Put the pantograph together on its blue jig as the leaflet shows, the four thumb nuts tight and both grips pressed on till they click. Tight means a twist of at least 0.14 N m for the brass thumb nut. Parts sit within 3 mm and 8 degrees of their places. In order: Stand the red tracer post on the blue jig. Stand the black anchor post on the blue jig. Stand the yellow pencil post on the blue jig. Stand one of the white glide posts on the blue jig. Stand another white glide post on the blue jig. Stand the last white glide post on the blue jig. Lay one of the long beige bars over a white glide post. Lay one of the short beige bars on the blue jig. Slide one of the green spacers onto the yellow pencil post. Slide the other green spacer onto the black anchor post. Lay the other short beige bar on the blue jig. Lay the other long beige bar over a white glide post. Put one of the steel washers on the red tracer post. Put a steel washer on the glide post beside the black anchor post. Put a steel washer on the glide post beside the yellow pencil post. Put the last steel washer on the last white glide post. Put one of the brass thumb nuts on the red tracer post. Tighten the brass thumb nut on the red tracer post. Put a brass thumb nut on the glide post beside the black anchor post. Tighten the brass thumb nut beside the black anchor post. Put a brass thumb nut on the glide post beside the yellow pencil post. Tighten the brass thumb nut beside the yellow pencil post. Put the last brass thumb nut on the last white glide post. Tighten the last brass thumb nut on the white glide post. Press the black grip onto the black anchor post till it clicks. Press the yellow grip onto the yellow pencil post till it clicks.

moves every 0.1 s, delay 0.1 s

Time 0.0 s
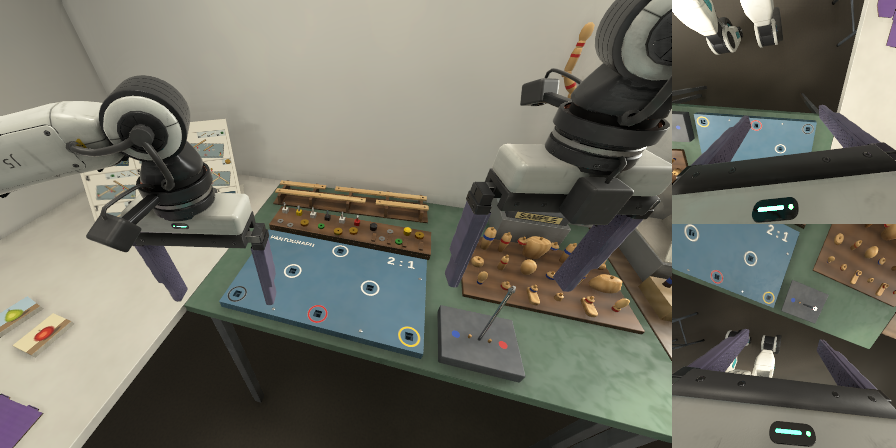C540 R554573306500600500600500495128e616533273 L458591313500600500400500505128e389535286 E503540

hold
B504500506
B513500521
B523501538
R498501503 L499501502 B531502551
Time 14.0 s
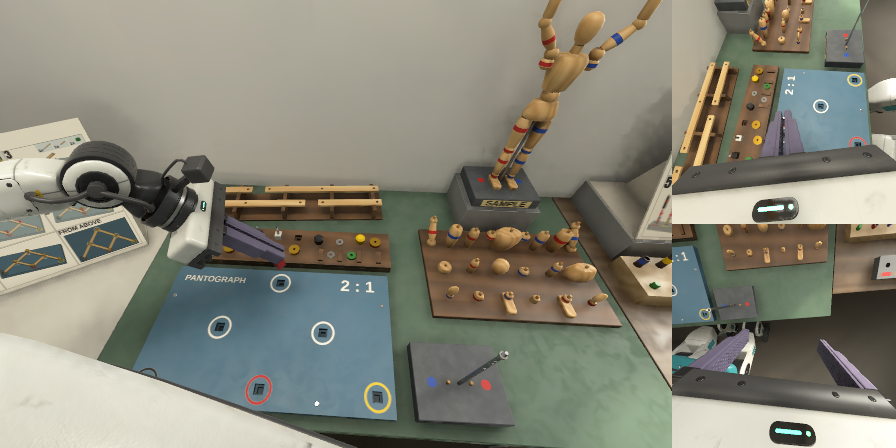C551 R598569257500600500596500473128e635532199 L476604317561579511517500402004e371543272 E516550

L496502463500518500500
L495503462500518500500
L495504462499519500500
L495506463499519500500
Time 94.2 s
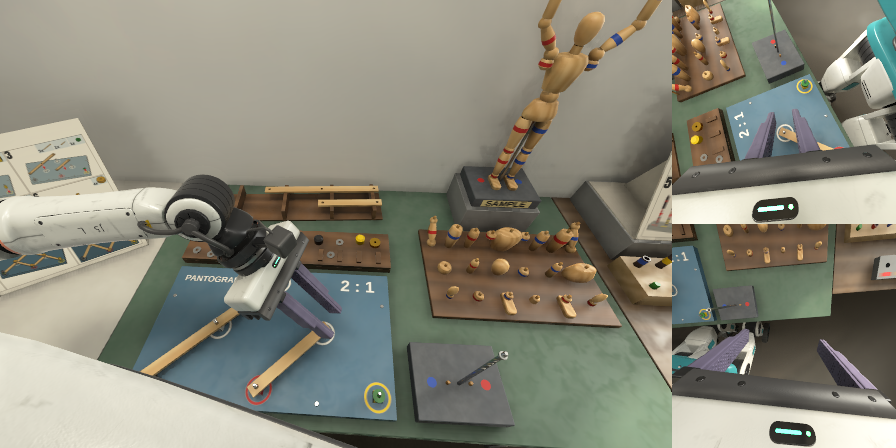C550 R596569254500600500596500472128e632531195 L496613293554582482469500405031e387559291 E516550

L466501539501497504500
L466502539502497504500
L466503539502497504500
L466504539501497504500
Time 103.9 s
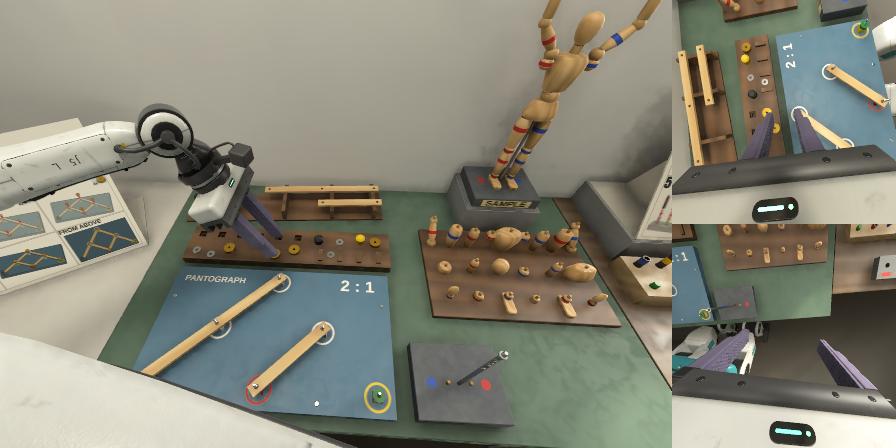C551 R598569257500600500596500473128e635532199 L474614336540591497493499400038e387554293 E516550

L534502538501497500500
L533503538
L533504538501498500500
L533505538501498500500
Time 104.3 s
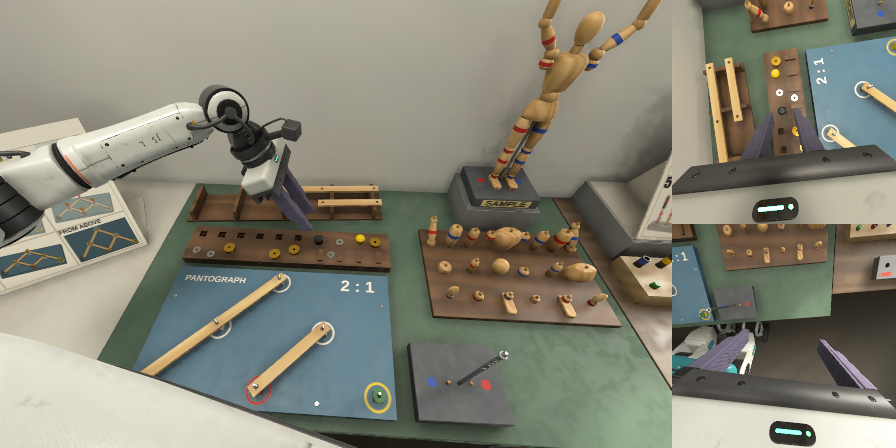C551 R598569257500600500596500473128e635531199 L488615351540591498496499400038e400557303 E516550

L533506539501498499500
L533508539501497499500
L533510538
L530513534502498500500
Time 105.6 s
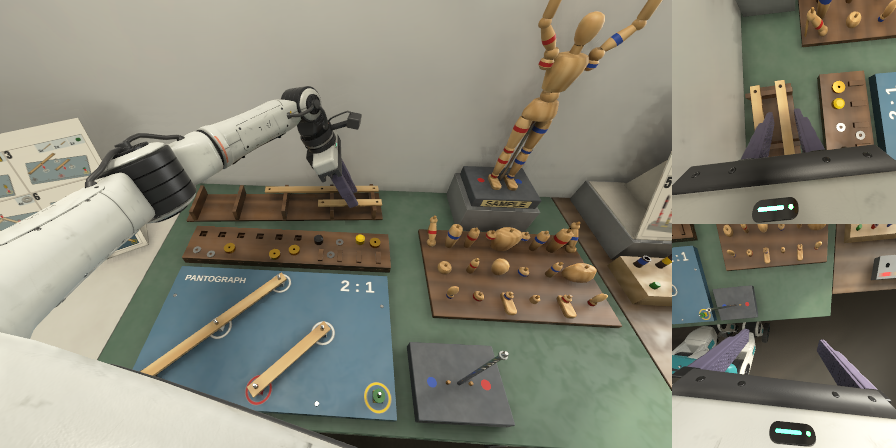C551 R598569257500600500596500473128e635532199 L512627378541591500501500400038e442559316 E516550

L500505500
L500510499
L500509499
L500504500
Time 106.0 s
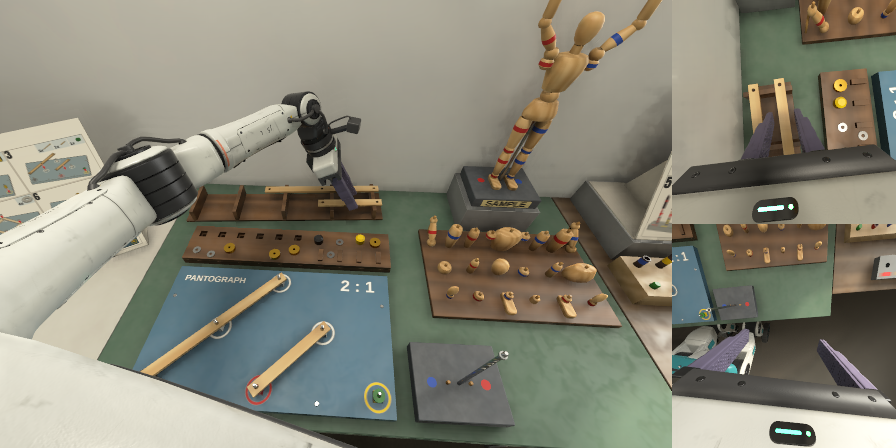C551 R598569257500600500596500473128e635531199 L511630378541591500501500400038e443560315 E516550

hold
hold
L500500500500500500462
hold
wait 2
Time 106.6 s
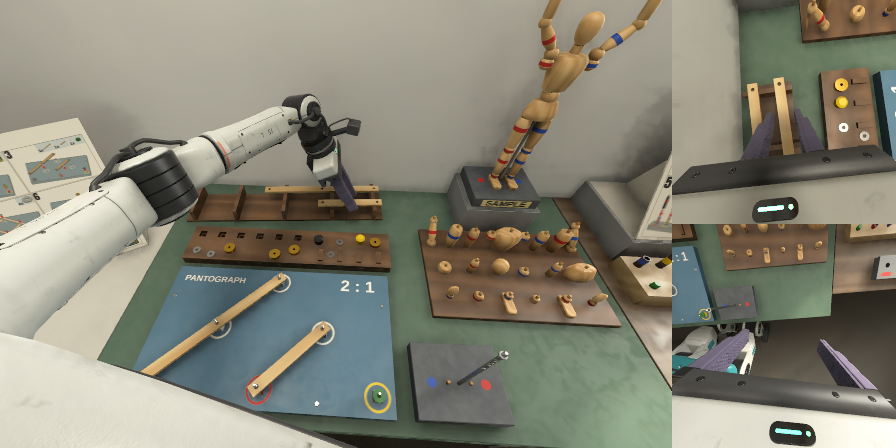C551 R598569257500600500596500473128e635531199 L511630378541591500501500400032e443560315 E516550

hold
hold
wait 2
L500490500
L499480498
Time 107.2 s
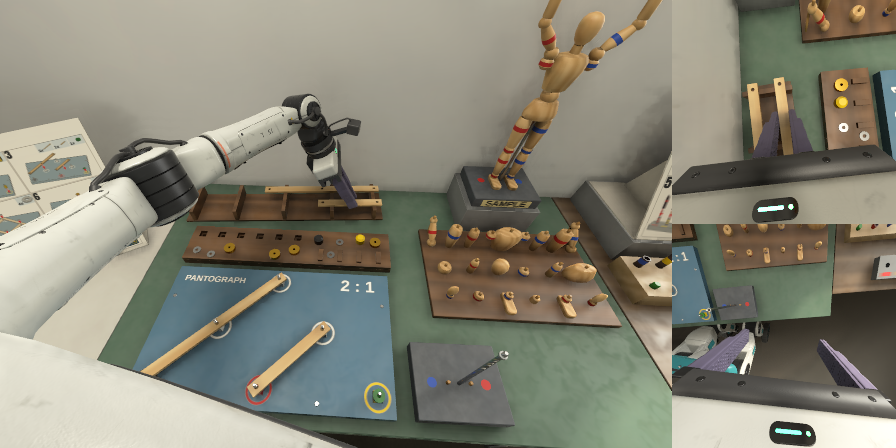C551 R598569257500600500596500473128e635531199 L511630378541591500501500400019e443560315 E516550

L493474488500504500500
L486475475500508500500
L479480464500511500500
L475486457499512500500
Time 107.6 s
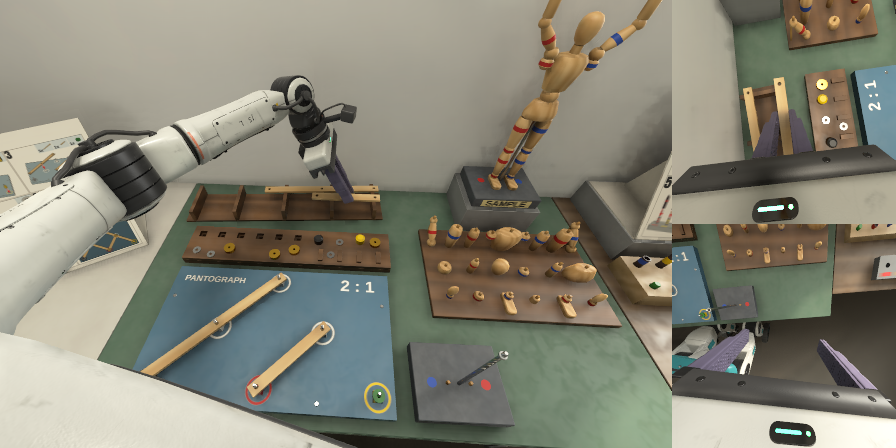C551 R598569257500600500596500473128e635531199 L507619370541591499494501400019e433558315 E516550

L474490455498512500500
L474493453498512500500
L474495453499512500500
L473496453499513500500
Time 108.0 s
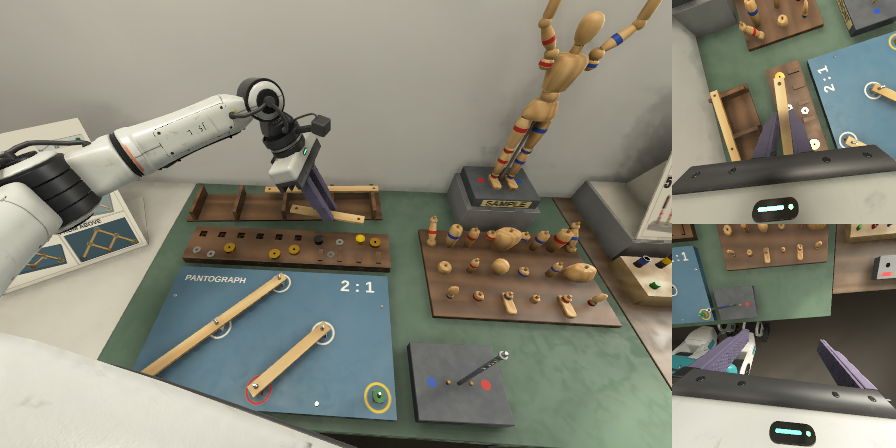C551 R598569257500600500596500473128e635532199 L495614348539591491475501403019e409558308 E516550

L473497453498513500500
L473498453498512500500
L473500453499512500500
L473500453499512500500
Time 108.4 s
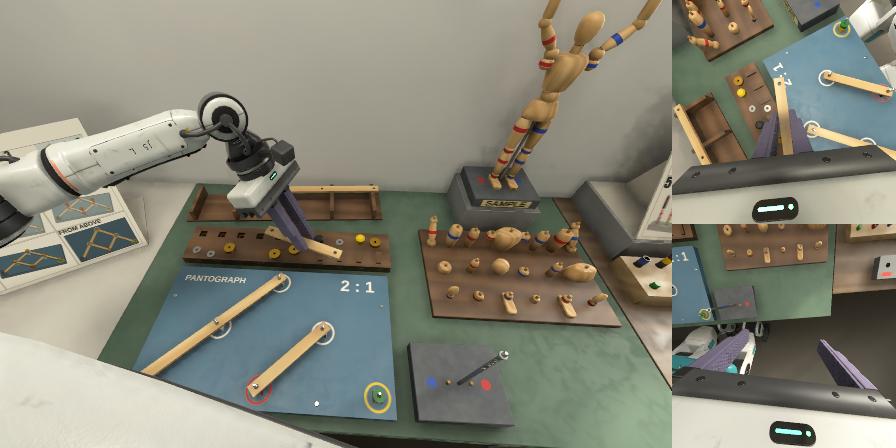C551 R598569257500600500596500473128e635532199 L484613330537591484459501409019e398557301 E516550

L473501453499512500500
L473502454499512500500
L473503454499512500500
L473504454499512501500
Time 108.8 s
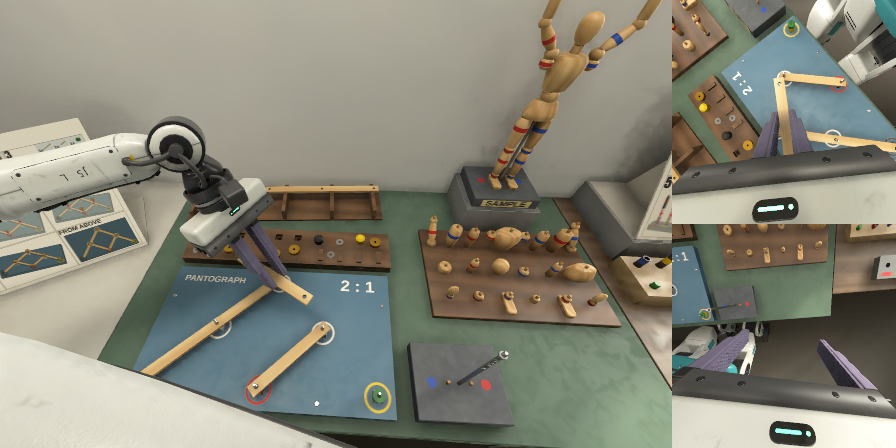C551 R598569257500600500596500473128e635532199 L471614307534591478442501418019e382552287 E516550

L474506454499512501500
L474509455499512500500
L477512462499511500500
L483515471499509500500
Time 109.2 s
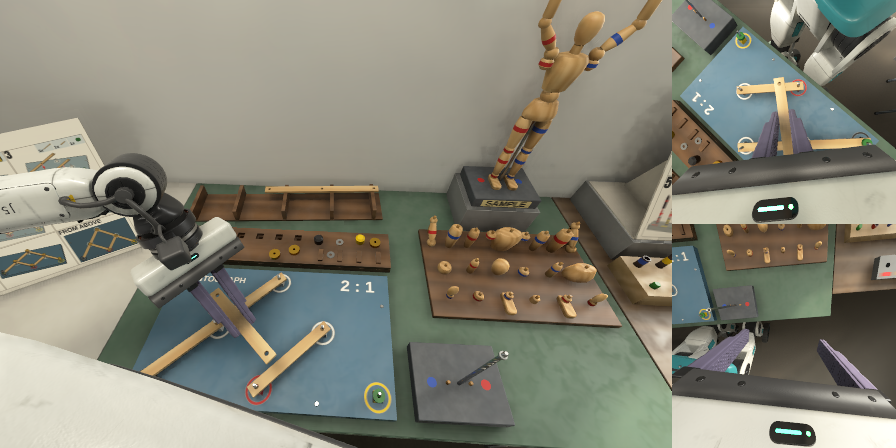C551 R598569257500600500596500473128e635531199 L460618288529592472429501430019e373546276 E516550

L491516484
L497514495499502500500
L499508500
L500503501
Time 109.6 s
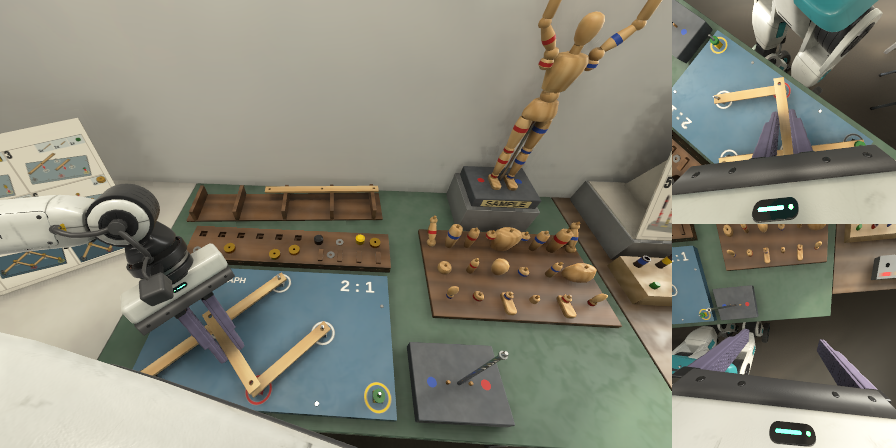C551 R598569258500600500596500473128e635532199 L458624284527591469425500433019e372546274 E516550

L500501500
hold
hold
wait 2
L501501501
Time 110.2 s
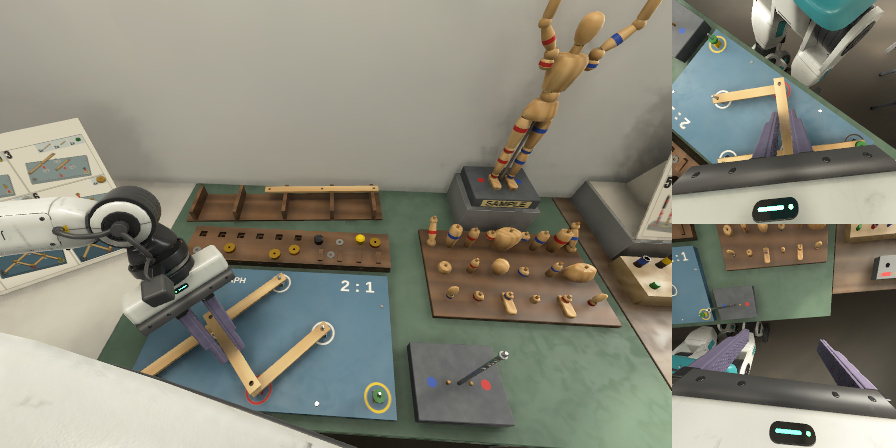C551 R598569257500600500596500473128e635531199 L458624284527591469425500433019e372546274 E516550

L501503500
L500506500
L500508500
L500510500
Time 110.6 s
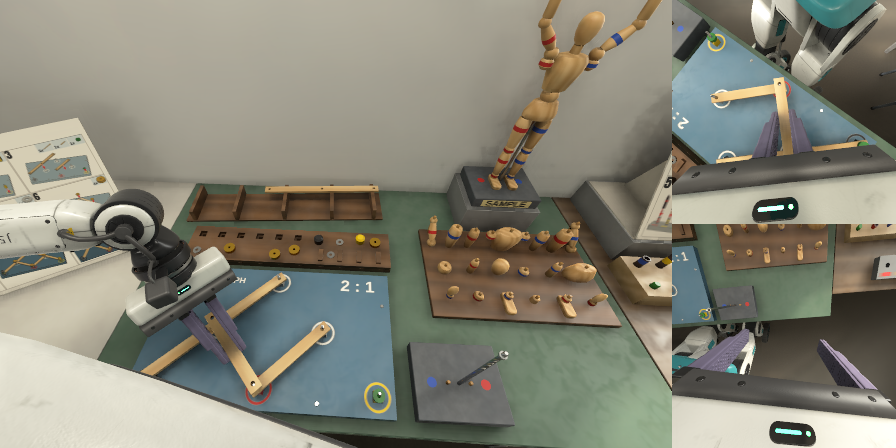C551 R598569257500600500596500473128e635531199 L458626284527591469425500433019e373547275 E516550

L500511500
L500509500
L500505500
L500502500
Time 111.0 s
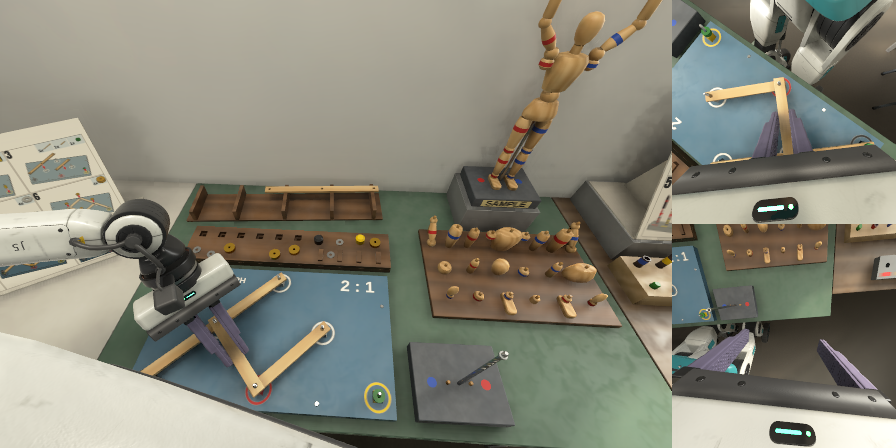C551 R598569257500600500596500473128e635531199 L458630284527591469425500433019e373548275 E516550

hold
hold
L500501500500500500519
hold
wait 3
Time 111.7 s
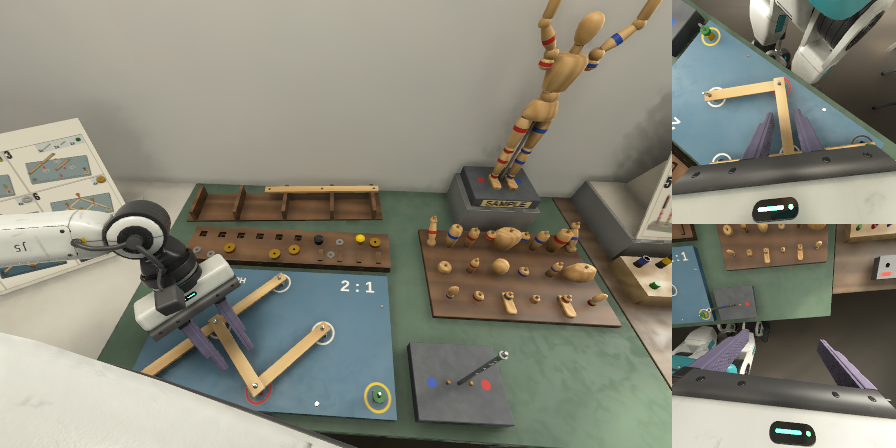C551 R598569257500600500596500473128e635532199 L458630284527591469425500433038e373548275 E516550

hold
L500494500
L500484500
L503476507501498500500
L507474521503494500500
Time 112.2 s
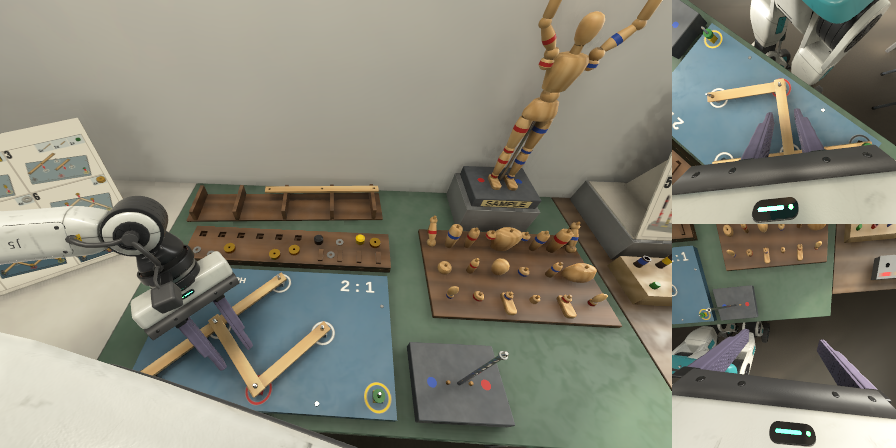C551 R598569257500600500596500473128e635531199 L458626284527591470426500433038e373546275 E516550

L512477534503490500500e505498511
L516483544504488500500
L518488551505488500500
L517492552504488500500
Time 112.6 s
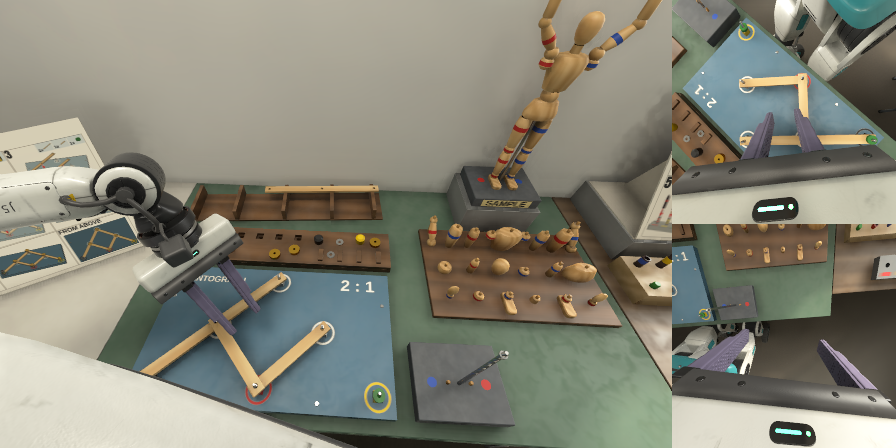C551 R598569257500600500596500473128e635532199 L463617298531593478435504424038e375547279 E516550

L518494553504488500500
L518496553505488500500
L518498553506488500500
L517499553506488501500
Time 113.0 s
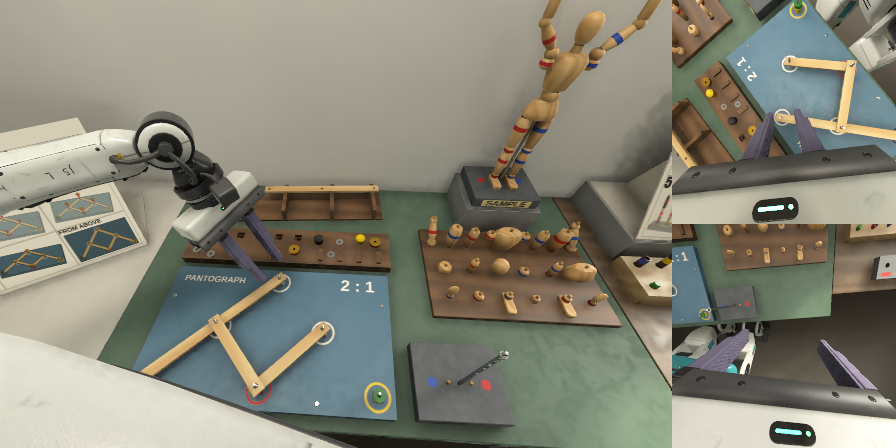C551 R598569257500600500596500473128e635531199 L471614321533594489450508414038e383552290 E516550

L517499553505487501500
L517501554505487501500
L517502554506488501500
L517504553506488502500
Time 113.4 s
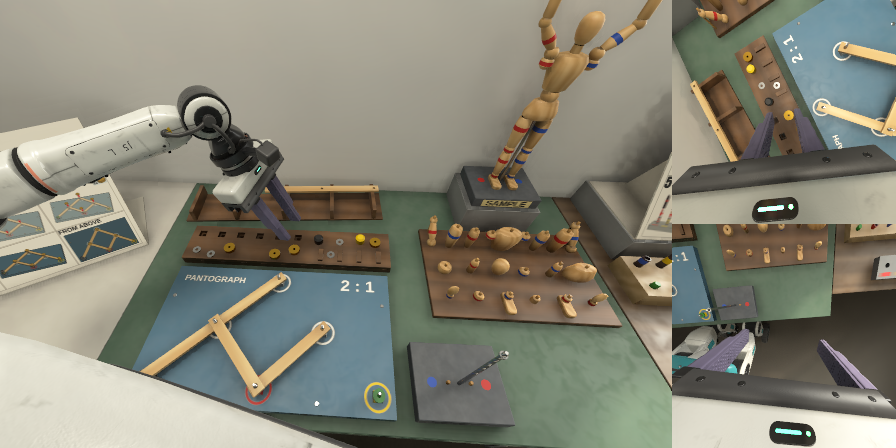C551 R598569257500600500596500473128e635531199 L478614345533594502467513407038e395556300 E516550

L516505553506488502500
L516506553506488502500
L515509553506488502500
L515512552505488502500
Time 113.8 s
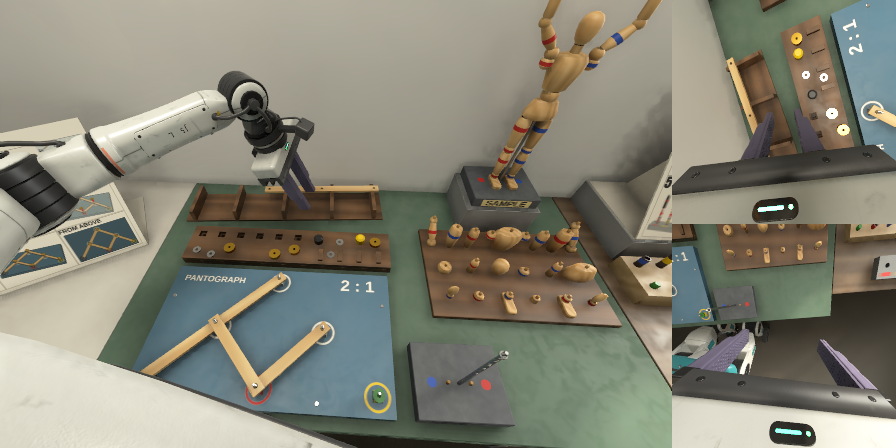C551 R598569257500600500596500473128e635531199 L485616368528595514484519403038e410558309 E516550

L514516546505489503500
L511520537505490503500
L506521524504493502500
L502518512
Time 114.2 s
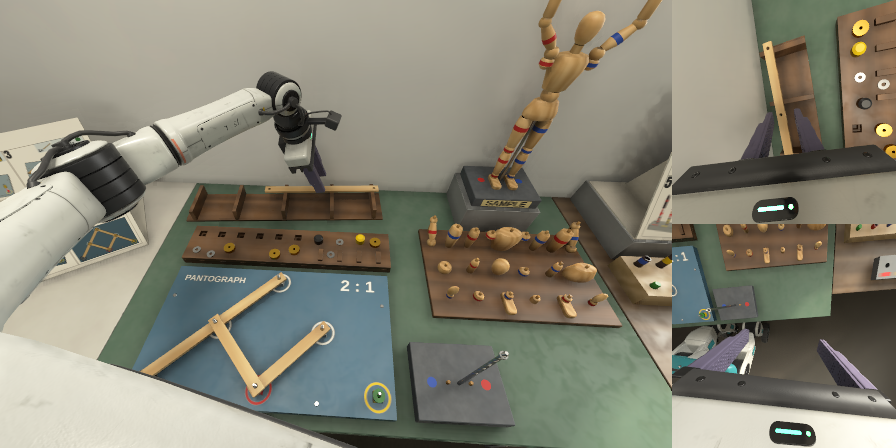C551 R598569257500600500596500473128e635531199 L491622388522595523499524403038e428558315 E516550

L499514504502499500500
L499507500
L500503500
L500501500
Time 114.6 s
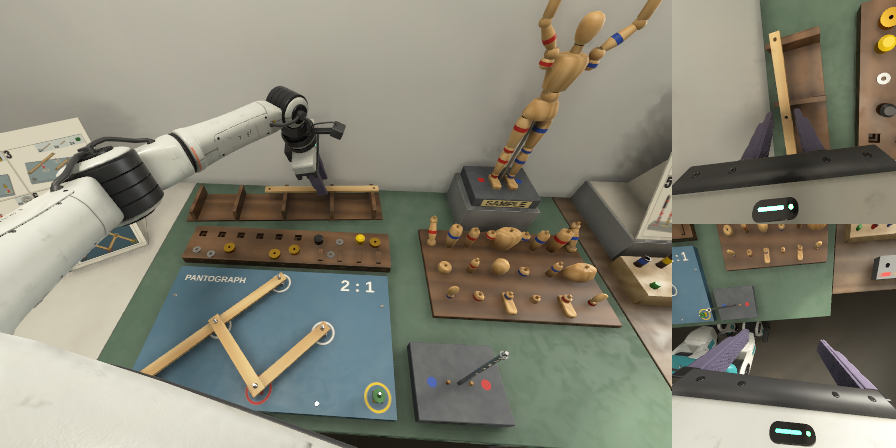C551 R598569257500600500596500473128e635531199 L492628391520594526502526404038e431560314 E516550

hold
L499500500
hold
hold
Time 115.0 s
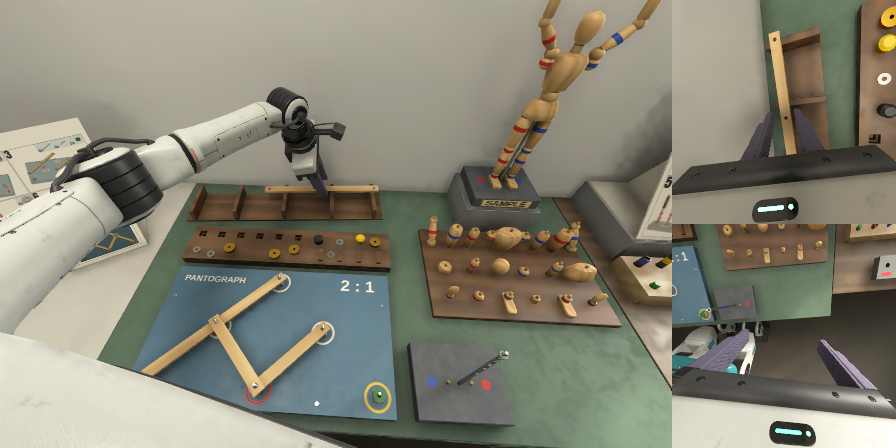C551 R598569257500600500596500473128e635531199 L492628391520594526502527404038e431560314 E516550

hold
L500505499
L500509499
L500508500
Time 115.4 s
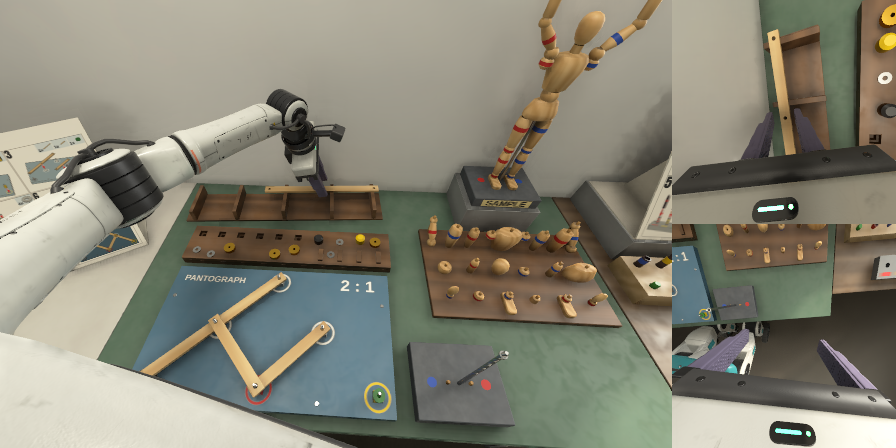C551 R598569257500600500596500473128e635531199 L492630391520594526502526404038e431560314 E516550

L500504500
hold
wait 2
L500500501500500500462
hold
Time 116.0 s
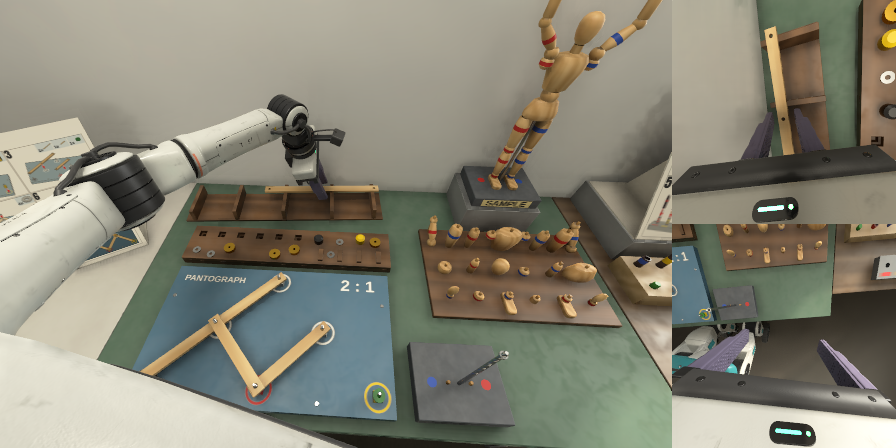C551 R598569257500600500596500473128e635531199 L492631390520594526502527404038e431561314 E516550

hold
hold
hold
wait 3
L500490499
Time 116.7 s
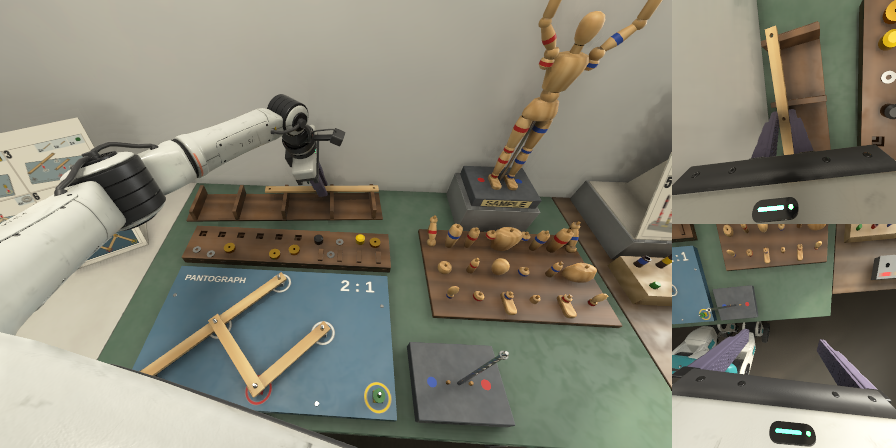C551 R598569257500600500596500473128e635531199 L492631391520594526502527404020e432561314 E516550

L500480497500501500500
L500473488498505500500
L501472475497508500500
L502477462496511501500
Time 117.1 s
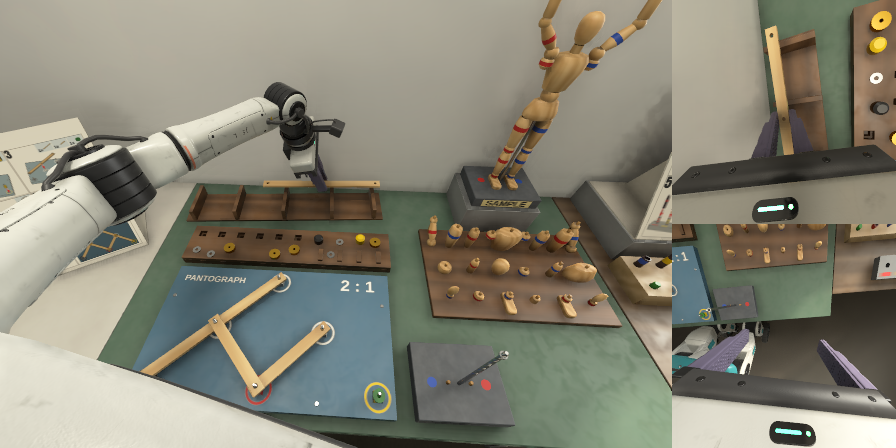C551 R598569257500600500596500473128e635531199 L492624388521594525499526403020e428559314 E516550

L503484452495513501500
L502490448495513501500
L502493446495513501500
L502496445495513501500
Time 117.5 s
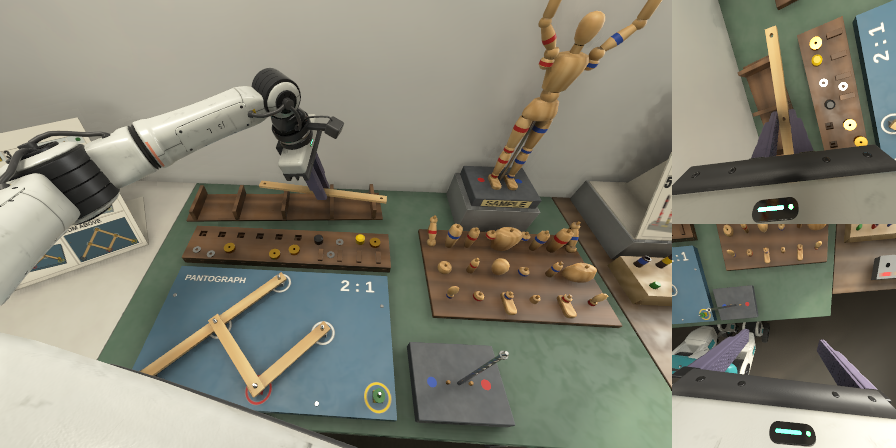C551 R598569257500600500596500473128e635531199 L493616369524596516481521404020e418557312 E516550

L502497445495513501500
L502498446494514502500
L502500446495514502500
L502502445495513502500
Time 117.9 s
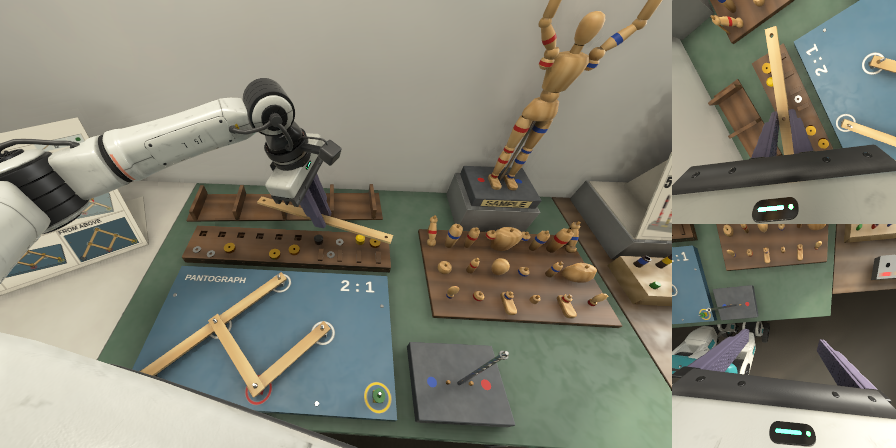C551 R598569257500600500596500473128e635531199 L494614345524597506462515409020e410557309 E516550

L501502445495513502500
L501503446495513502500
L501505447496513503500
L501507447496513503500
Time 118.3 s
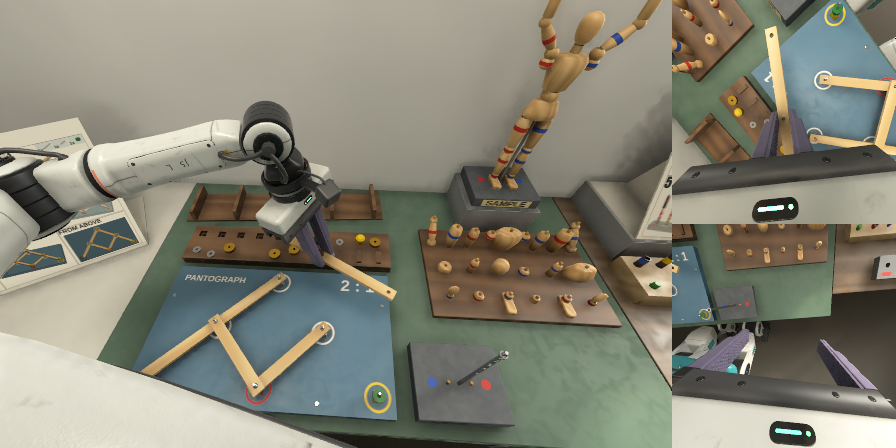C551 R598569257500600500596500473128e635531199 L495615322522598495444508417020e408559307 E516550

L501509449496513503500e506505501
L501513457496512502500e508505501
L501516467497509502500e507509500
L500517481498505501500
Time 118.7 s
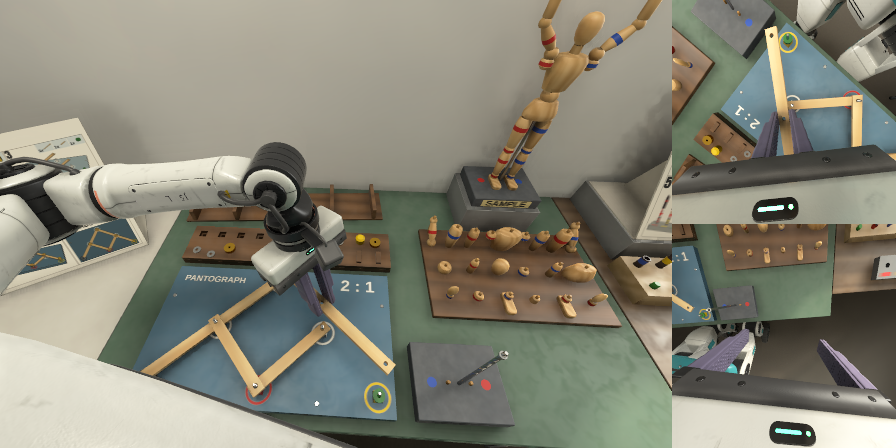C551 R598569257500600500596500473128e635531199 L495619300516598487429502429020e410561307 E516550

L500514494
L500508500500501500500
L500504501
L500501501500500500500
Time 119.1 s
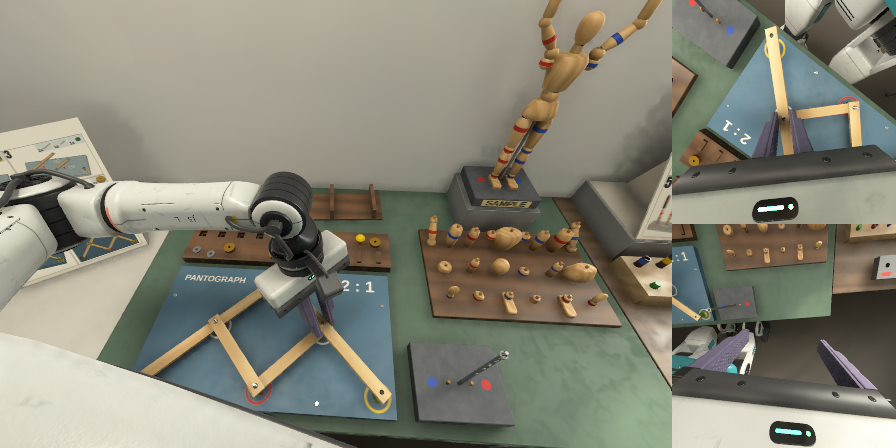C551 R598569257500600500596500473128e635531199 L495625295514598485426500433020e411564307 E516550

L500500500
hold
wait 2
L500501500
L500503500
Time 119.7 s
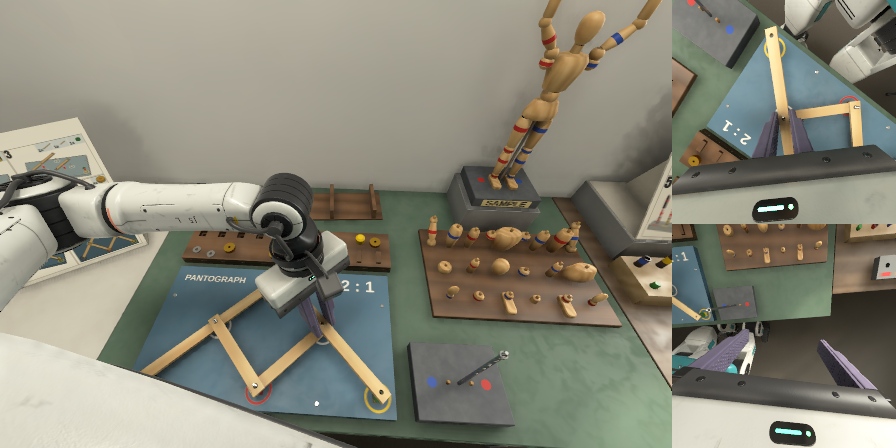C551 R598569257500600500596500473128e635531199 L495625295514598485426500433020e411565306 E516550

L500505500500499500500
L500505500
L500504500500500500500
L500503500500501500500
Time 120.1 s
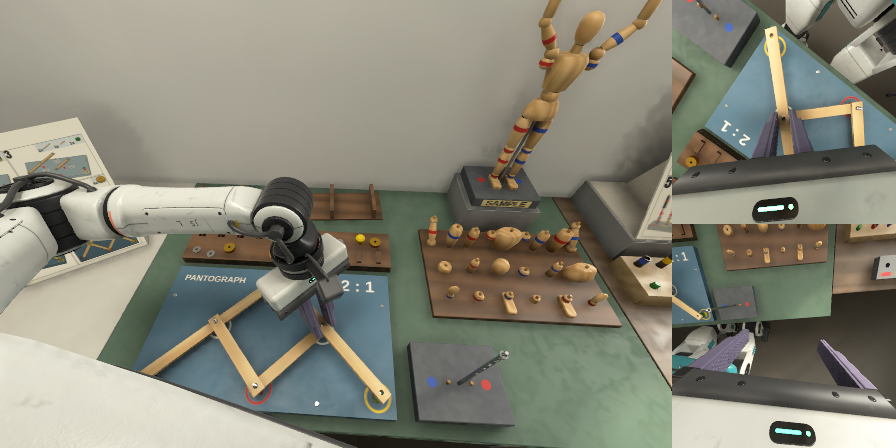C551 R598569257500600500596500473128e635531199 L495627295514598485426500433020e411565306 E516550

L500503500
L500504500
L500508500
L500511500
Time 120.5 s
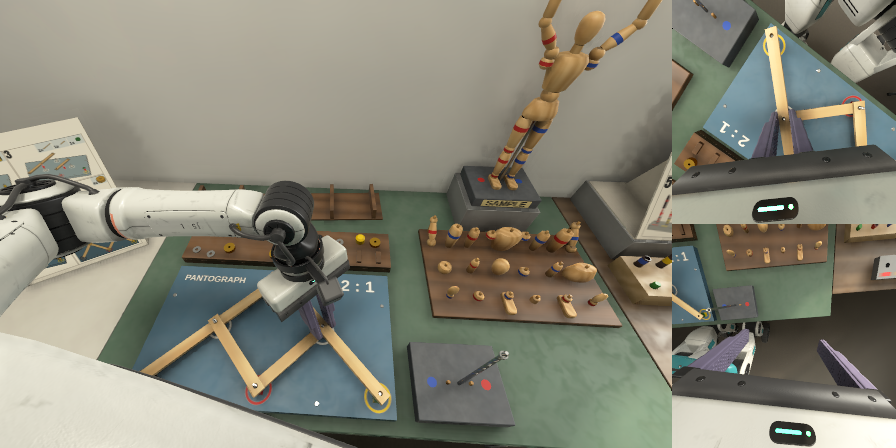C551 R598569257500600500596500473128e635531199 L495628295514598485426500433020e411566306 E516550

hold
L500503500
hold
hold
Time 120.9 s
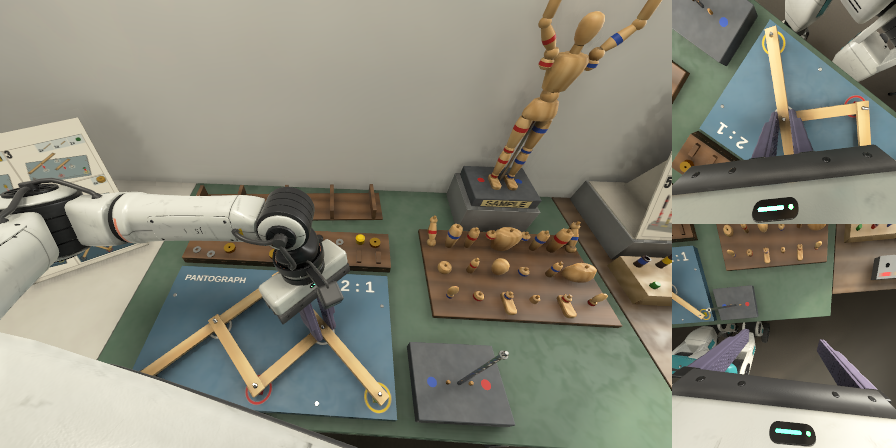C551 R598569257500600500596500473128e635532199 L495631295514598485426500433020e411567305 E516550

L500503500500500500514
L500503500500500500510
hold
hold
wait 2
